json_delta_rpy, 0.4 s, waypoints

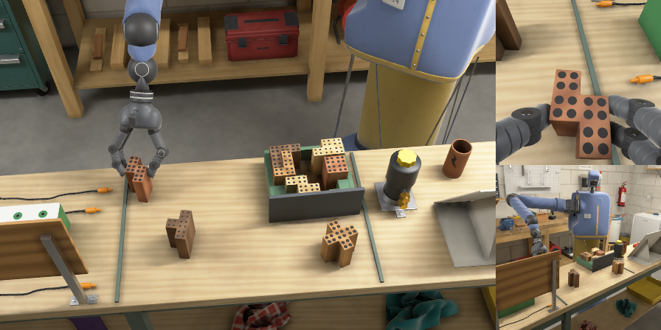R 883 -462 82, 62 23 -75, 35 -94 0, 49, tips 0 -36 176, 15 36 178, -15 36 178. Base. Camera 1534 279 1258, -53 -33 -78, -49 87 -3

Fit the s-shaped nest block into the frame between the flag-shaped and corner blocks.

{"arm": {"position": {"x": 0.3, "y": -0.1, "z": 19.5}, "grip": 0.23, "thumb": {"thumb_x": 0.0, "thumb_y": 21.4, "thumb_z": -6.8}, "index": {"index_x": 0.0, "index_y": -17.0, "index_z": -4.0}, "middle": {"middle_x": 0.0, "middle_y": -18.0, "middle_z": -5.0}}, "base": {"forward": 0.0, "left": -0.1, "turn_left": 0.0}}
